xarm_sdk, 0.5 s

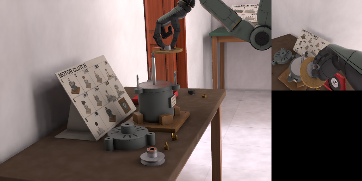R 468 229 320, -14 25 -96, 90 44 -2, 20, tips 19 36 148, 31 75 150, 8 77 149, -13 51 67. Camera -480 1599 539, 62 -75 -24, -78 -63 -7
arm.set_servo_cartesian([467.5, 229.4, 320.3, -179.0, -16.5, 115.6])
arm.set_gripper_position(148)
arm.move_thumb(19.3, 36.4, 148.3)
arm.move_index(30.9, 74.6, 149.7)
arm.move_middle(8.3, 76.6, 149.5)
arm.move_ring(-13.5, 51.5, 67.3)

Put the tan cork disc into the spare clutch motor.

arm.set_servo_cartesian([475.2, 319.5, 357.1, -179.0, -17.3, 123.9])
arm.set_gripper_position(39)
arm.move_thumb(21.5, 60.1, 140.5)
arm.move_index(28.9, 62.8, 145.9)
arm.move_middle(7.7, 64.7, 144.5)
arm.move_ring(-13.4, 50.7, 68.0)
